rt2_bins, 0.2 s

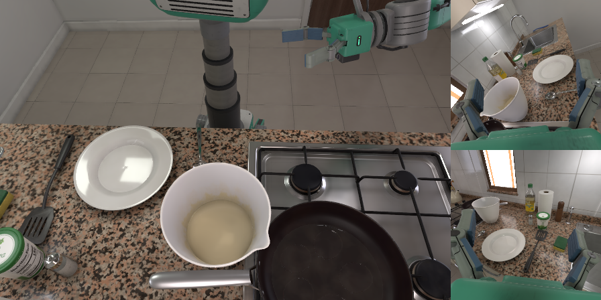R 435 -401 384, 78 62 -7, 59 -77 -25, 116. L 426 301 336, 45 -89 -7, -86 -41 -29, 116. Base. Camera 905 328 686, -53 -20 -82, -28 96 -6

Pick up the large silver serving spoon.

0 128 128 128 128 128 128 0 128 128 128 128 128 128 0 135 120 126
